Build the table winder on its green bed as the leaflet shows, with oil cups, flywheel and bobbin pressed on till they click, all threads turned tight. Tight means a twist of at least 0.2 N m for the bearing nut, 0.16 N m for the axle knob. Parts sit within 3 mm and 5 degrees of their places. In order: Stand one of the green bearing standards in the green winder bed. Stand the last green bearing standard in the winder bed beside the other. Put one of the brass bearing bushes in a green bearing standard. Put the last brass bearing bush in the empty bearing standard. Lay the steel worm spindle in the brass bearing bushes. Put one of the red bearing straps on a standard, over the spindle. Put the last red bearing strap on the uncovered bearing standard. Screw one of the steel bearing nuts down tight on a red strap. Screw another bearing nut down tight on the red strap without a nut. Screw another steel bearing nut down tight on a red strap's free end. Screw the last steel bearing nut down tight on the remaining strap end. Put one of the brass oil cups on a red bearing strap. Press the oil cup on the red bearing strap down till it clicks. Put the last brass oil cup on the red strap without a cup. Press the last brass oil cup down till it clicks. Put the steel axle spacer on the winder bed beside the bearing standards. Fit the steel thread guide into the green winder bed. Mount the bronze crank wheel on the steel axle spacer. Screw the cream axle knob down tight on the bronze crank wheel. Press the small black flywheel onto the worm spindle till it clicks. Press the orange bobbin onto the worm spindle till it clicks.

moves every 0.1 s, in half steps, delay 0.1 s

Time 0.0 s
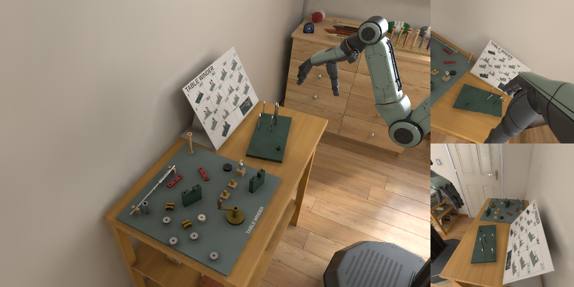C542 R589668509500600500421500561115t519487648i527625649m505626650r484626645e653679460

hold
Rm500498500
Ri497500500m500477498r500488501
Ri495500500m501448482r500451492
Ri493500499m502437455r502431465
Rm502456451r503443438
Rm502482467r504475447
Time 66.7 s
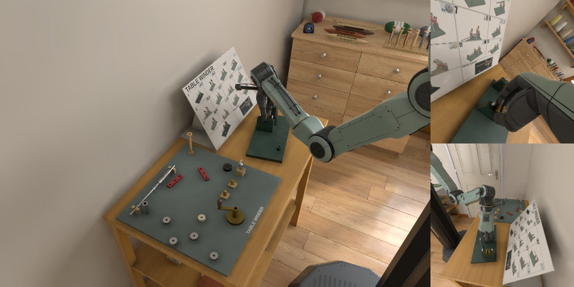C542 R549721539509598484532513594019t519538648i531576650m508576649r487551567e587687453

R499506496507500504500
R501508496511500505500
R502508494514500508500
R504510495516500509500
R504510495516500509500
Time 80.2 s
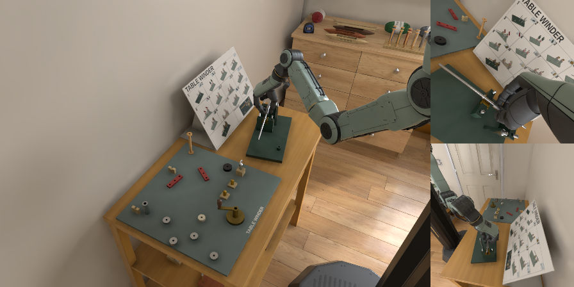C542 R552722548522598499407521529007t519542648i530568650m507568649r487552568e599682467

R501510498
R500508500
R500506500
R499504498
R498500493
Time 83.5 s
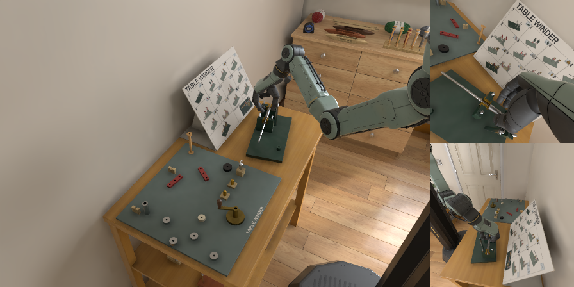C542 R553716547519598493406521528025t519534648i530579649m508579649r487549575e599679470

R500452500m500499500r500500503
R500462500i500499500m500499500
R500480500r500500501
hold
hold
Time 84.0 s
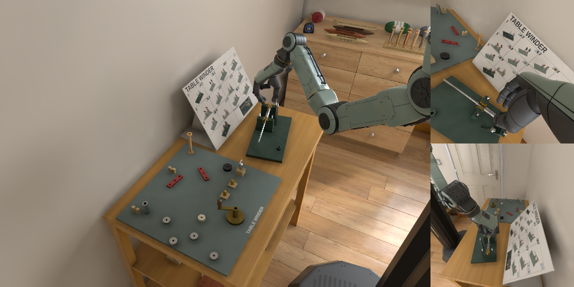C542 R553706547520598492406521528025t519534648i531578650m508578650r487549579e598676473

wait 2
Rt501499501i500503501m500499500
Rt500489502i498514503m499492495
Rt500473503i495530503m498478473
Rt501464500i492535499m499477454
Rt501466496i492531495m500487452
Rt500479496i497518496m501500474
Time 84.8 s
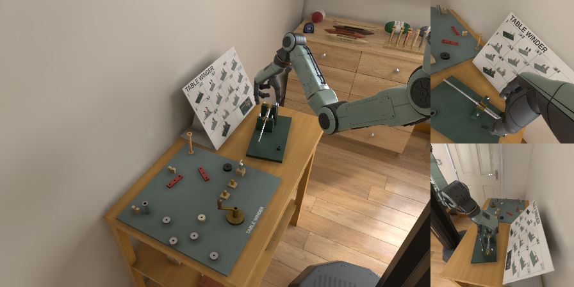C542 R552706547520598492406521528061t520502651i524613652m506553610r487549579e598676473

Ri497507498m501500489
Rm501499496
Ri498500500
R491500493t500507501i499498501m500500498
R478500481t500511501i499495501
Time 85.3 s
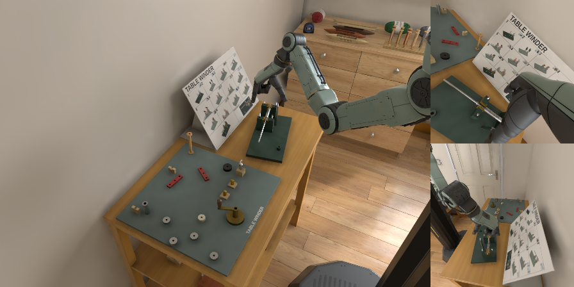C542 R552706547520598492406521528082t519487648i520624649m508552591r487549579e598676473

R462502467501502502500t500512500i500491501
R446504454503506503500t500510500i500492500
R433504444503508503500t500510500i500495499
R421506433505508504500t500510500i500497498
R415508427505508504500t500510495i500496499
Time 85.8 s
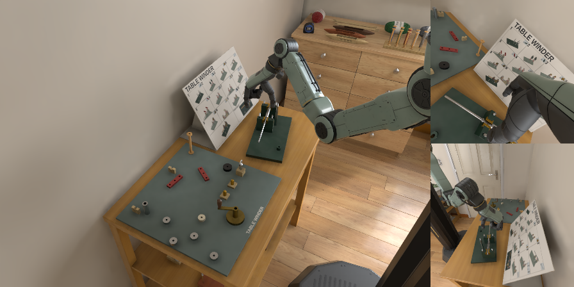C542 R540707537517598493407519532058t519504649i520610651m508553590r487549579e593681465

R411510424505510505500t501510488i500493500
R409512423507510506500t502509484i500491495
R409514423509512507500t501506488i500490490
R407516422509512507500t501506492i501491485
R407518422509512507500t501508496i502491486
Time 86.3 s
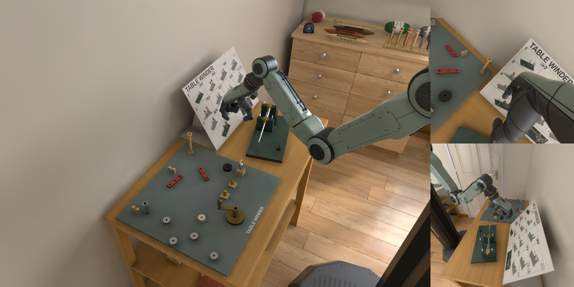C542 R512710514512599499411511543034t521521632i520596642m508553590r487549579e584689446

R409518423509512507500t501507498i502491491
R411518424509512507500t501502499i502491496
R410522421509510505500t500502499i500497499
R409524423509510505500t500503500i500497500
R413524426507510504500t500498500i501496500
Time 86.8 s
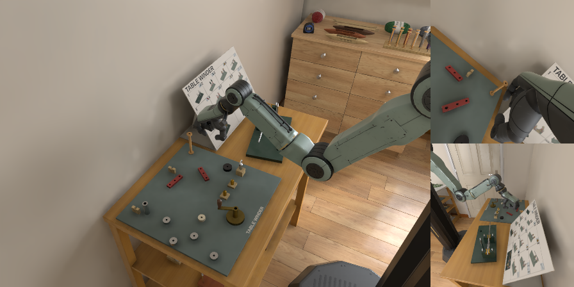C542 R489715495508599505415504553021t522528629i523584630m508553590r487549579e577691435

R416524429507510504500t500502499i501491498m500500497r500500498
R423524435507508504500t500501500i500499500m501500500r500500501
R431522442505506504500t500502500i500499500m500500501r500500501
R441518450505506504500t500501501i499504501
R453514460503504503500t500501500
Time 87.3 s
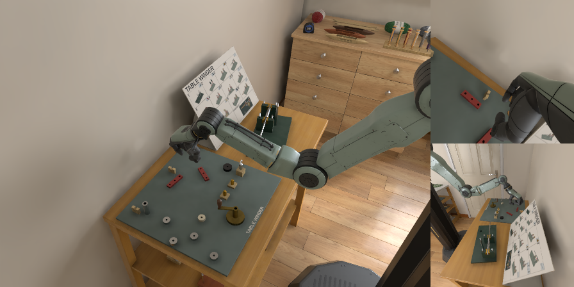C542 R465723475507599511421498561016t522530629i523579630m508552589r487549580e565687424

R461512468501502502500
R472510476501502502500
R481506484
R493502494
hold
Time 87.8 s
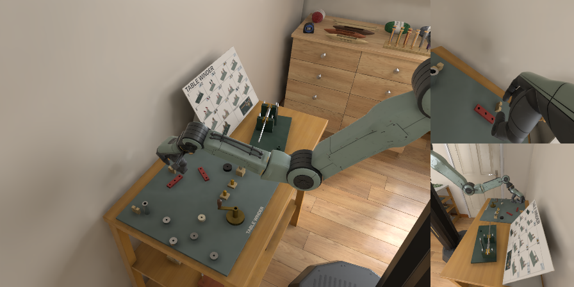C542 R456725468505599513422496563017t522531629i523582630m508553590r487549580e561685422

hold
hold
hold
hold
R499502502
hold
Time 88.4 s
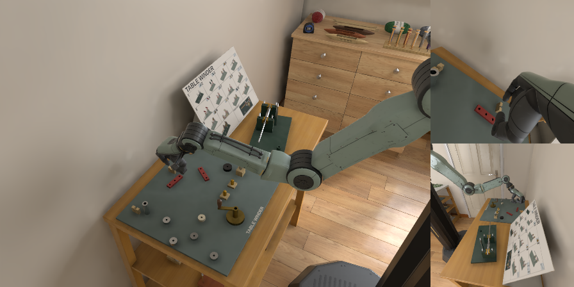C542 R456725468505599513422496562017t522531629i523582630m508553590r487549580e561685422

R499500502
hold
hold
R501514498
R501530498
R501542498502500501500
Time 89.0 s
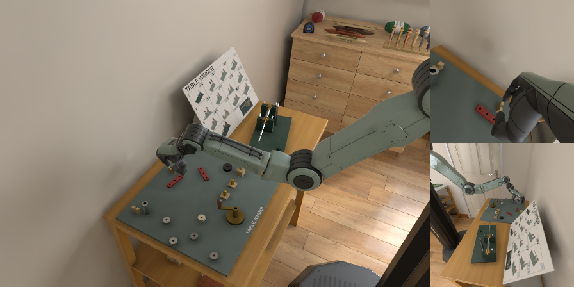C542 R456729468505599513422496562017t522531629i523582630m508553590r487549580e562685422

R501550498
R501550498
R500544500500502500500
R500536500
R498530499
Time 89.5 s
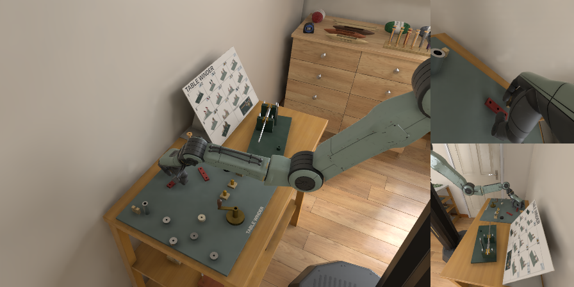C542 R456741468506599513423496563017t522531629i523582631m508553590r487549580e562686421

R501524498
R500516500
R500508500
hold
hold
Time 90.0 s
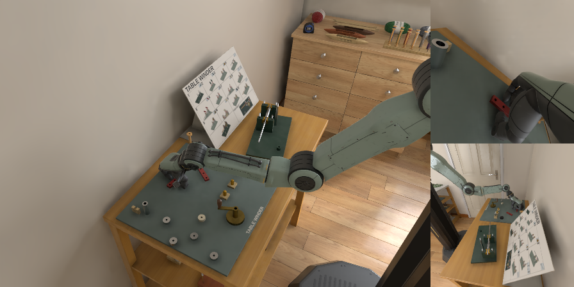C542 R456745468505599514423496563017t522531628i523582630m508553590r487549580e562686421

Rt500503500i500497500
Rt500505500i501495500
hold
Ri500495500
Ri500496500
Rt500501500i500496500
Rt500502500i500496500
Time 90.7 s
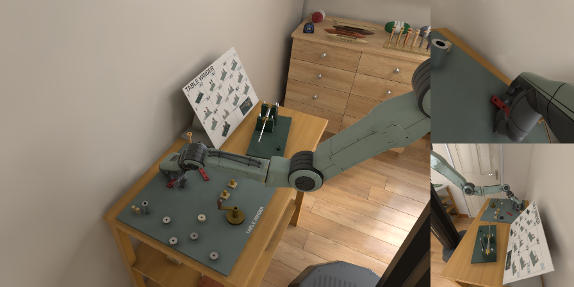C542 R456745468505599514423496563008t522537628i524575630m508553590r487549580e562686421

Rt500503501i500496501
Rt500503501i500501501
Rt500500499i500499500
Rt501502498i501497498m500500498r500500498
Rt501504497i501494497m500500496r500500496
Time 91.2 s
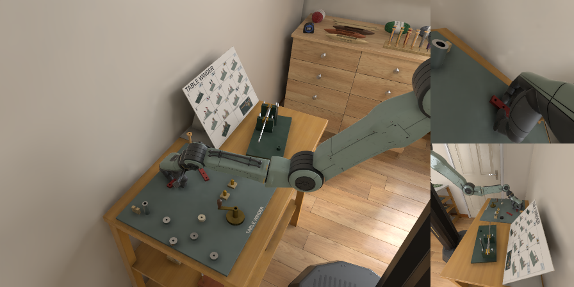C542 R456745468505599514423495563005t522538628i524572630m508553589r487549579e562686421

hold
Rt501505498i501494498m500500496r500500496
Rt500505499m500500496r500500497
Rm500500496r500500497
Rm500500496r500501497
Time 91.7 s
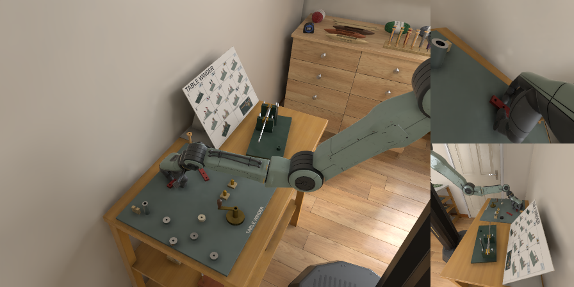C542 R456745468505599514423496563004t523539628i524571630m508553583r487549574e562686421

hold
Rm500500496r500501497
hold
Rm500501497r500501497
hold
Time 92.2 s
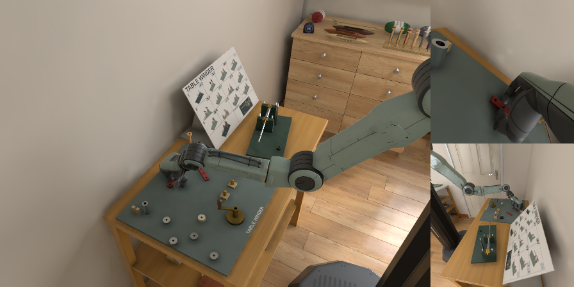C542 R456745468505599513423496563004t522539628i524571630m508553577r487550569e562686421

hold
hold
R502494501
R502480501
R510462509t501507498i501494498r500501499
R526448520500502500500
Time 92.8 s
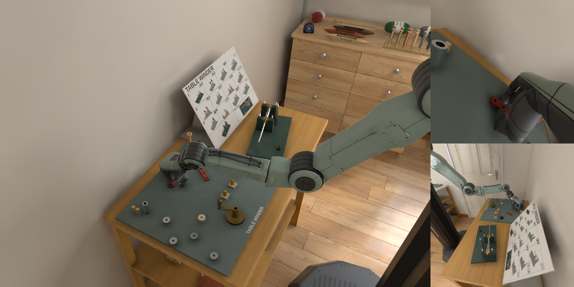C542 R457742468505599514423496563005t522539628i524571630m508554576r487551568e563686421

R549446539500510500500
R572452555501520498500
R584458565501528498500
R591464569501534498500
R596468572501538498500
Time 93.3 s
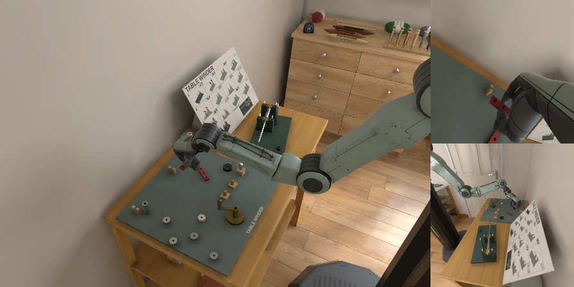C542 R474729481507599513434495575004t522539629i524571631m508554576r487552567e573692424

R598468575501542498500
R597470577501544498500
R597472577501544498500
R599474577501546498500
R600476575501546498500
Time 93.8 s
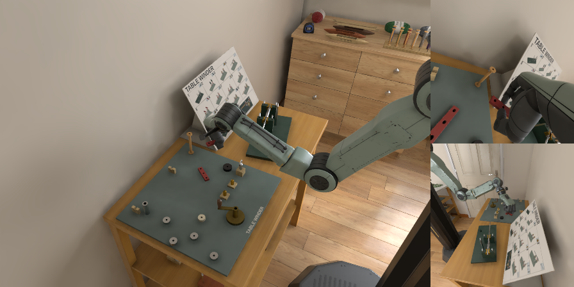C542 R499721499511599509465495593004t522539629i524571631m508554576r487552567e579694428

R600478575499546498500
R599478577499544498500
R597480577501542496500
R596484574501538496500
R589488568501532498500
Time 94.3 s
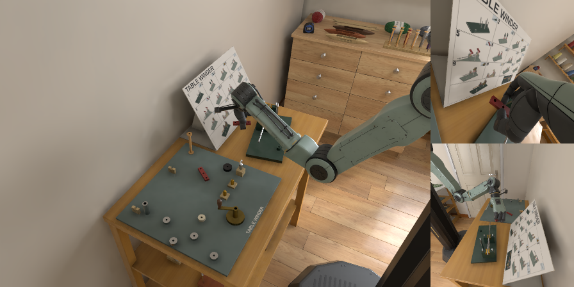C542 R526715520514599503506496600004t522539629i524571631m508554576r487552567e582693437

R581492560501526498500
R569496552502520499500
R556500545502516499500
R543510533501510498500
R528518520
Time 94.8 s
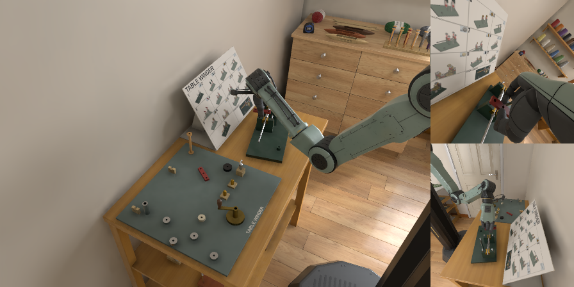C542 R548714537514599500530496595004t522539629i524571631m508554576r487552567e587691446

R514518510
hold
hold
hold
hold
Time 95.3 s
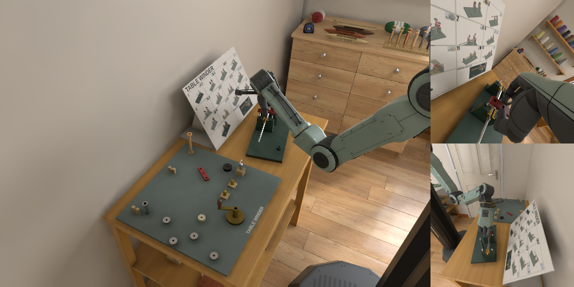C542 R551717538515599499530496595004t522539629i524571631m508554576r487552567e588691446

R501502498504502501500
R501506498505504504500
R499508498505504504500
R501508498
R500508500
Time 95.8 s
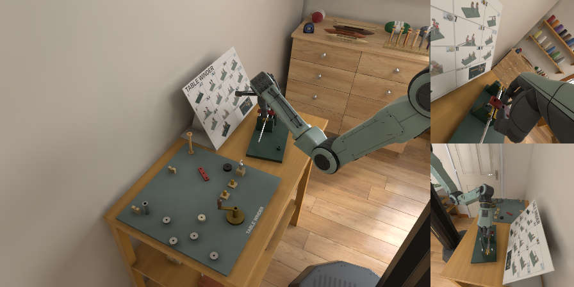C542 R551719538513599503533493594004t522539629i524571631m508554576r487552567e589693444

R500508500
R500508500
R500508500
R500510500
R500510500
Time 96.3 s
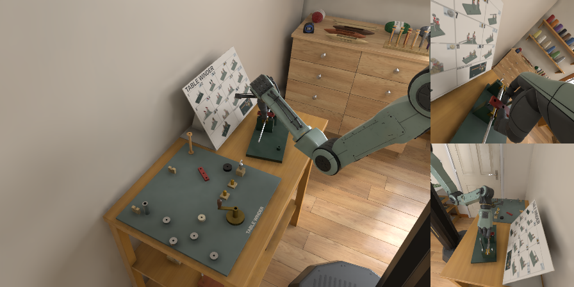C542 R551721538513599503533493594004t522539629i524571631m508554576r487552567e589693444

R500510500
R500510500
R501510498
R501510498
R500510500
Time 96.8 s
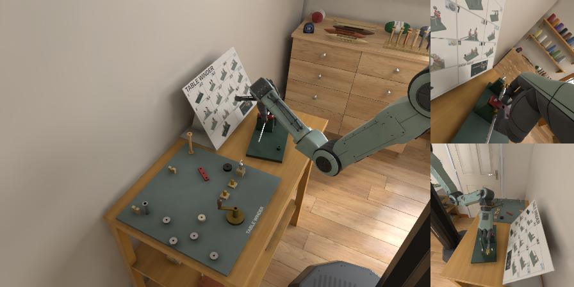C542 R551724538513599503533493594004t522539629i524571631m508554576r487552567e590693443

R498506499
R501504498
hold
R500500500i501493496
hold
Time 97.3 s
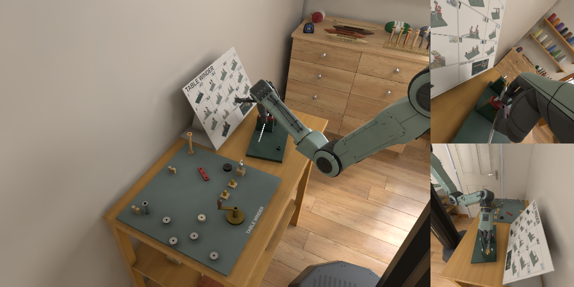C542 R551725538513599502533493594004t522540629i524571631m508554576r487552567e590694443

hold
hold
hold
R499498498
hold
hold
